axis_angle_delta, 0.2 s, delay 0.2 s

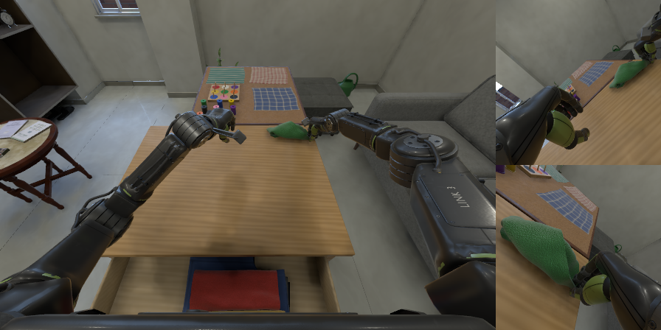R 730 -285 778, 11 3 -99, 99 0 11, 0, tips 15 35 126, 21 51 126, 4 49 126, -13 48 122, -28 51 109. L 574 64 929, 35 -9 -93, -90 25 -36, 31, tips 15 -24 124, 21 -70 125, 4 -70 125, -12 -70 122, -28 -72 109. Base. Head 0 50. Camera 100 0 1332, 64 0 -77, 0 -100 0

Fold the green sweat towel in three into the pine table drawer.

right position: -0.1 0.0 -0.4; rotation: 0.22 0.97 0.06 0.2; gripper: 0.0; thumb: 0.5 4.1 -2.1; index: -0.2 -2.2 -1.1; middle: 0.1 -1.1 -0.7; ring: 0.0 0.0 0.0; little: 0.1 -0.1 0.0
left position: 0.1 0.0 0.0; rotation: 0.48 0.88 0.02 0.1; gripper: 3.0; thumb: 0.0 0.0 0.0; index: 0.0 0.0 0.0; middle: 0.0 0.0 0.0; ring: 0.0 0.0 0.0; little: 0.0 0.0 0.0
